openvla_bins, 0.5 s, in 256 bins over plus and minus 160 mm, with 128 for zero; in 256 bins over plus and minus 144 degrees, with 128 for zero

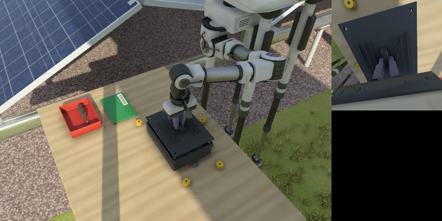R 49 52 1095, 0 71 70, -87 34 -34, 13. Base. Camera 914, 0 -71 -70

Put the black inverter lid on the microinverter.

128 140 140 128 128 128 16 128 128 128
